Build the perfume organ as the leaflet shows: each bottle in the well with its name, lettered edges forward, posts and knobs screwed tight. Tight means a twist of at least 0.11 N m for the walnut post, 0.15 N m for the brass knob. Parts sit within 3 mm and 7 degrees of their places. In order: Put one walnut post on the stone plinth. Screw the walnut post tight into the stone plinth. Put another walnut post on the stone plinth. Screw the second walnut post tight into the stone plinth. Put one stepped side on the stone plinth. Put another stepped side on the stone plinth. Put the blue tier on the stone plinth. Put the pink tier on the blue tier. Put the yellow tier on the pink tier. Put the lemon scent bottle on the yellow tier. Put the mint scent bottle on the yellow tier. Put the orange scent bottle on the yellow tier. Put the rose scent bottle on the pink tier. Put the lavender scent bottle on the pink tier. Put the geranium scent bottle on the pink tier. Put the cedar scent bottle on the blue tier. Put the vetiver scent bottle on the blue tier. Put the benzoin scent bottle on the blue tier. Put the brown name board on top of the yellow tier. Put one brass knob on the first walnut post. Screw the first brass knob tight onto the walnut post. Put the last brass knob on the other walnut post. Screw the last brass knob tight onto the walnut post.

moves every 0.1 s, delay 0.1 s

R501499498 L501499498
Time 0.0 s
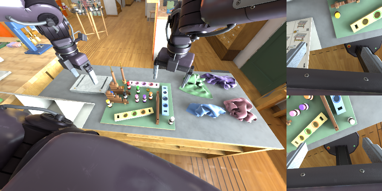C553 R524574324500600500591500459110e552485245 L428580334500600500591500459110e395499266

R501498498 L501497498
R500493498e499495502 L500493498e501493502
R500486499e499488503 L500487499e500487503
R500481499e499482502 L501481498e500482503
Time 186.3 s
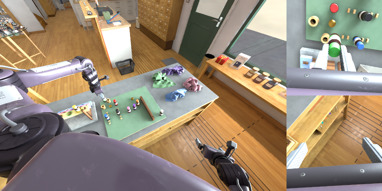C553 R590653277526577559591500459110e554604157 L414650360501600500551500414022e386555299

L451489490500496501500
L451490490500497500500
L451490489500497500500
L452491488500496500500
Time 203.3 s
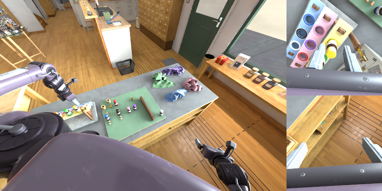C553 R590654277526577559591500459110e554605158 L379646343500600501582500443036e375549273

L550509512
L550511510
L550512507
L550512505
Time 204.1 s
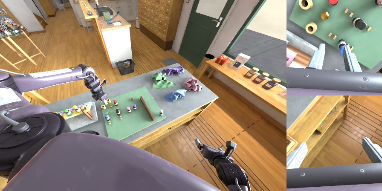C553 R590654277526577559591500459110e554605157 L424657351500600501582501443036e384555296

L551514500e525508531
L550513501e526509529
L549514498
L546512500
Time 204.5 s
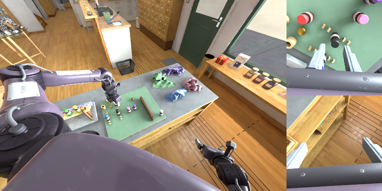C553 R590654277526577559591500459110e553604157 L446664351500600500582500443036e394558309

L540511499
L533509498
L523506499
L514503499
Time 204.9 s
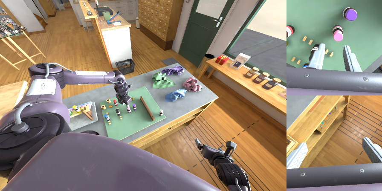C553 R590654277526577559591500459110e553604157 L462669351500600501582500443036e405563318

L506501499
hold
hold
L498508500499500500500
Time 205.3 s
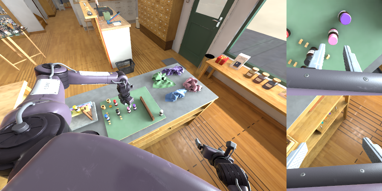C553 R590654277526577559591500459110e553604157 L465669351500600501582501443036e408564319

L498517501
L499522501
L500522500
L499518500
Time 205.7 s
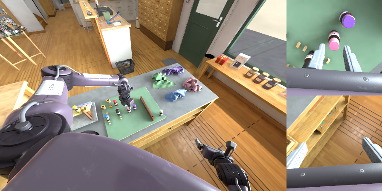C553 R590654277526577559591500459110e553604157 L464677352500600499582500443036e410567320

L499513499
L500506499
hold
hold
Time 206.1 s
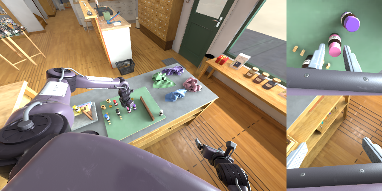C553 R590654277526577559591500459110e553604157 L464682352500600500582500443036e412570320

L500499499500500499464
hold
hold
hold
hold
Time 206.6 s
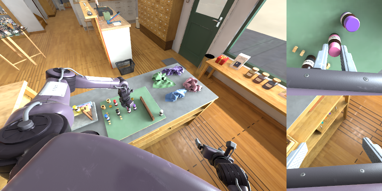C553 R590654277526577559591500459110e553604157 L464682352501600499582499443022e412570320

hold
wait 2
L499487499
L496475500e492486499
L485468502500498500500
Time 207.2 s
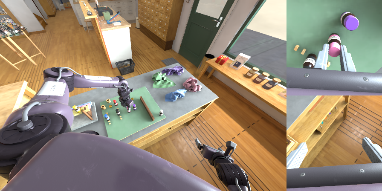C553 R590654277526577559591500459110e553604157 L464679352501600500582499443022e411569320

L473466503500497500500
L462468505500497500500
L455473507500497501500
L451478507500496501500
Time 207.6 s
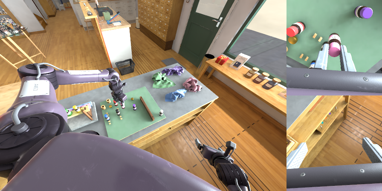C553 R590654277526577559591500459110e553604157 L450665355500600500585500447022e401562315

L450481507500496500500
L448485506500496500500
L448487505500496500500
L447488503500496500500
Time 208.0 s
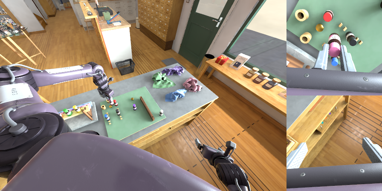C553 R590654277526577559591500459110e553604157 L427658358501600500588499452022e390557305

L447489503500496501500
L447491502500496501500
L447492500501496500500
L446493498501496500500
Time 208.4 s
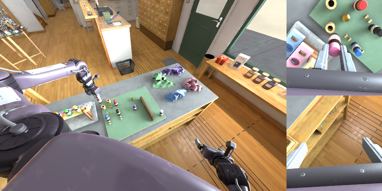C553 R590654277526577559591500459110e554604157 L404654359501600500590499457022e384554296

L446494495500496501500
L448498489500496501500
L451502484500496500500
L459506481501497500500
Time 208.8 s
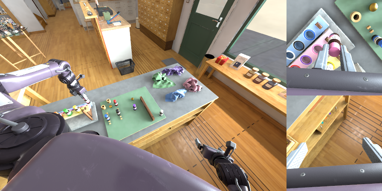C553 R590654277526577559591500459110e554605157 L383652357500600500593500462022e381553290

L468508480501498501500e494499488
L478507482500498501500e497502491
L487504488
L494502493
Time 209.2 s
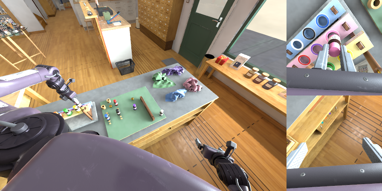C553 R590653277526577559591500459110e554605158 L367656349500600500594500466022e378552285

hold
hold
hold
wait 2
L501500499
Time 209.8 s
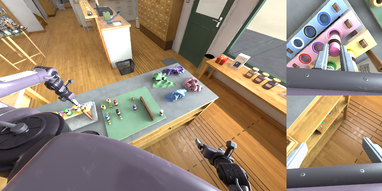C553 R590654277526577559591500459110e554605158 L366656348500600500594500466022e378551283

L501502500
L501504500500500499500
L501504500
L500504499
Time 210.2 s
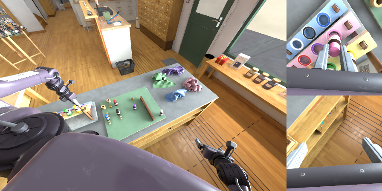C553 R590654277526577559591500459110e554605158 L366658349501600500594499466022e378552285

L500504499
L501504499
L501504499
L501504499
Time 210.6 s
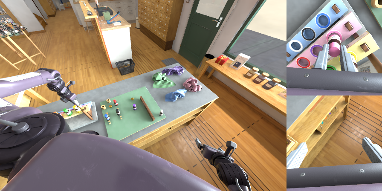C553 R590653277526577559591500459110e554605158 L366660349501600500594499466022e379552286

L501504499
L501504498
L501504498
L501503499
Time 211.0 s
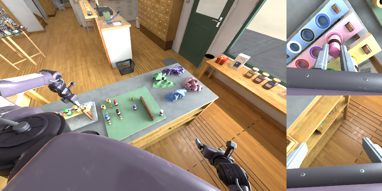C553 R590654277526577559591500459110e554605157 L366663349501600500594499466022e379553287

hold
L500499499
hold
hold
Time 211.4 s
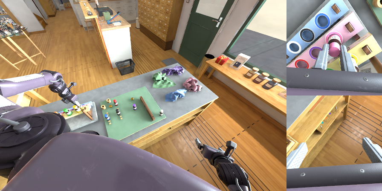C553 R590654277526577559591500459110e554605158 L366663349501600500594499466022e379553288

hold
hold
hold
L501499499500500500510
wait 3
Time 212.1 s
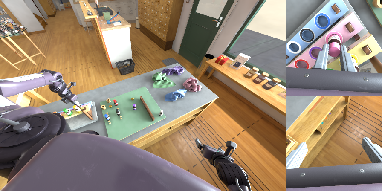C553 R590653277526577559591500459110e554605158 L366663349501600500594499466023e380553288

hold
hold
L500494498
L500483498
L503477499500500500504
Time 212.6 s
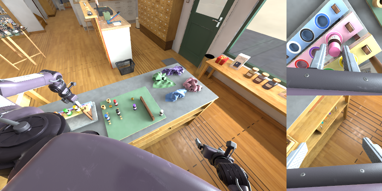C553 R590653277526577559591500459110e554605157 L366662349501600500594499466032e379553287

L508478499
L516484500
L528493501
L539501503500500500496
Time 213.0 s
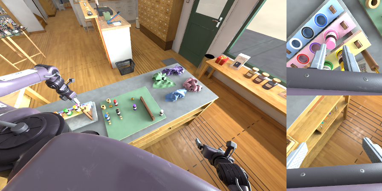C553 R590653277526577559591500459110e554605158 L369654349501600500594499466032e378551283

L546506503
L550508503
L550507503
L551506503500500500510
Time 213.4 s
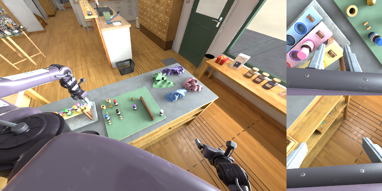C553 R590654277526577559591500459110e554605158 L389656351500600500594500466036e379552286

L551506503500500500505
L551506503
L551505504
L551505504
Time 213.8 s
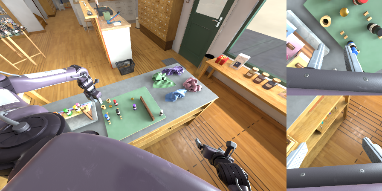C553 R590653277526577559591500459110e554605158 L411659353500600500594500466045e383555295

L551505503e519507526
L551505502e522506527
L550505504501500500500e524508526
L550507503e527509526
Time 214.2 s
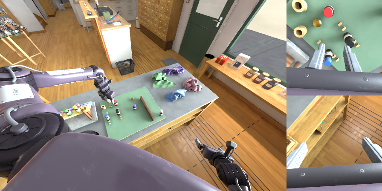C553 R590653277526577559591500459110e553604157 L434662355500600500594500466036e391558306

L550507503
L550507503
L550508503
L546507503
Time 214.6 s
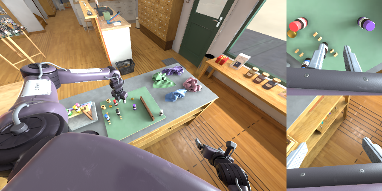C553 R590654277526577559591500459110e553604157 L456666357500600500594500467036e404562317

L539506502
L531504501
L522503501e519502508
L513501500
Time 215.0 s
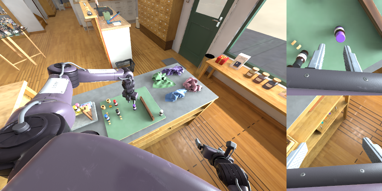C553 R590654277526577559591500459110e553604157 L472669358500600500594500467036e417567324

L505500500
hold
hold
hold
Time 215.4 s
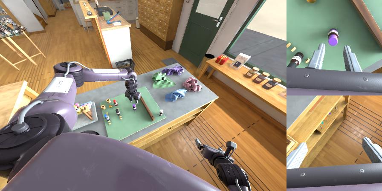C553 R590653277526577559591500459110e553604157 L477669359500600500594500467036e420567325

L499508499
L498516499
L498521499
L499522500
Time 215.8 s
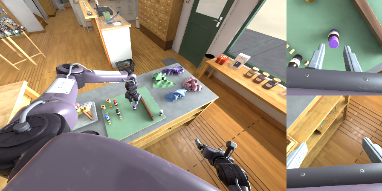C553 R590653277526577559591500459110e553604157 L476674359500600500594500466036e421568325

L499519499
L499513499
L500506499
hold
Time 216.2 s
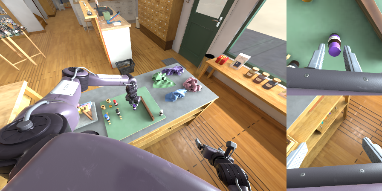C553 R590653277526577559591500459110e553604157 L476682359500600500594500467036e423573325

hold
L500499499500500500464
hold
hold
hold
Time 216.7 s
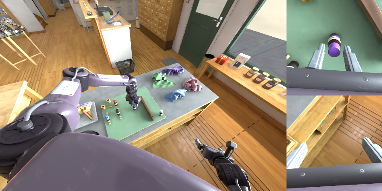C553 R590653277526577559591500459110e553604157 L476682359500600500594500467036e424573325

hold
hold
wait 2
L498487499
L496474499
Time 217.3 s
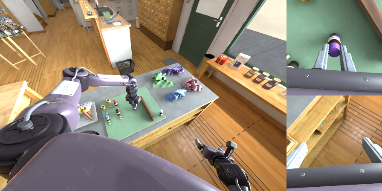C553 R590653277526577559591500459110e553604157 L476682359500600500594500466022e424573325

L486467500500499500500
L473466500e475480494
L461470500500498500500e469480489
L453475501500497500500
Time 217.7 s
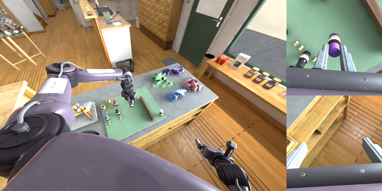C553 R590654277526577559591500459110e553604157 L468668360500600501595500468022e415566323

L450480502
L449484502500498500500
L448487501500497501500
L448488501500497501500
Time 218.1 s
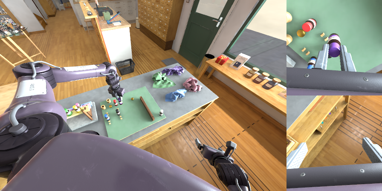C553 R590654277526577559591500459110e553604157 L445660361500600501596500471022e400560314

L447489502500497500500
L447491502500497500500
L447492501500497500500
L446493501
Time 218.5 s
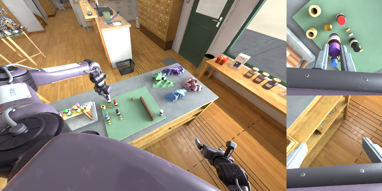C553 R590654277526577559591500459110e553604157 L422656362500600500597500476022e390557304

L446494502500498501500
L447494502500497501500
L447494501500497500500
L447495500500497500500
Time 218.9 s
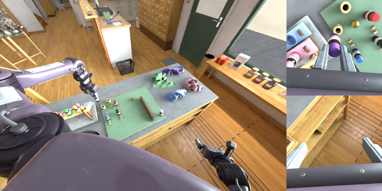C553 R590654277526577559591500459110e554604157 L401654363500600500598500479022e385555297

L446496499501497501500
L447496497501497501500
L447497493500496500500
L449498488500496500500
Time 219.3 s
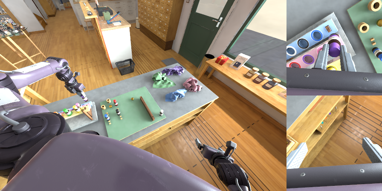C553 R590654277526577559591500459110e554604157 L374652363500600500599500484022e383554295

L456502478500497501500
L464505469500497501500
L476506465501497500500
L486506465501497500500e489494475
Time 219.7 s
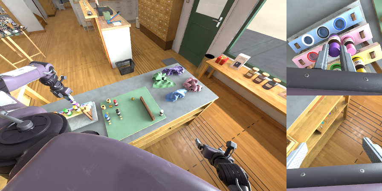C553 R590654277526577559591500459110e554604157 L355654352500600500599500489022e381553290

L493505472500498500500e493498481
L498504482e496499488
L500502490500499500500
hold
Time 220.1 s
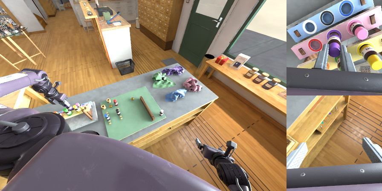C553 R590653277526577559591500459110e554605158 L352656342500600500600500492022e377551282

hold
hold
L501499499
L501501499
L501503500
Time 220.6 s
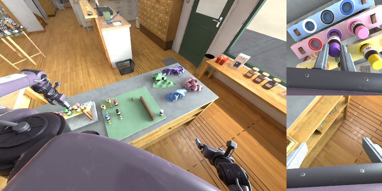C553 R590653277526577559591500459110e554605158 L352656342500600500600500492022e377551281

L501504500
L501504500
L501504499
L501503498
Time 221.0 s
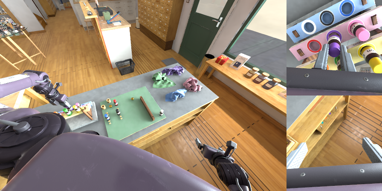C553 R590653277526577559591500459110e554605158 L352659343500600500600500492022e378551282

L501503498
L501504499
L500504499
L500504499
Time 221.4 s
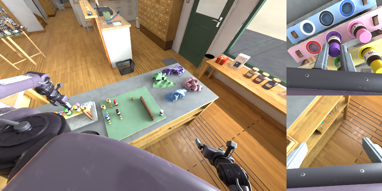C553 R590653277526577559591500459110e554605158 L353660343500600500600500492022e378552284

L500504499
L501503499
L501501499
hold
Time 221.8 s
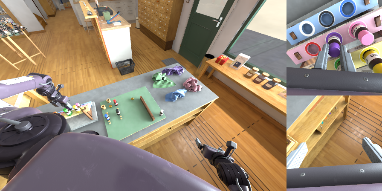C553 R590653277526577559591500459110e554605158 L352663343500600500600500492022e378552285

hold
L501501499500500500510
hold
hold
hold
